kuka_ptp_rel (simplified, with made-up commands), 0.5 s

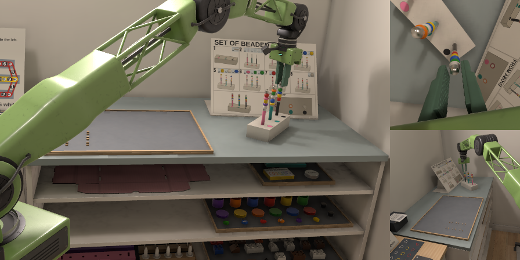R joints 18 59 42 0 79 -167, 1082 -340 154, 0 0 -100, 52 85 0, 20. Torso joints 547. Base. Camera -543 -702 579, 86 36 -35, 41 -91 8

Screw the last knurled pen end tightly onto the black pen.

GRIP(10.2)
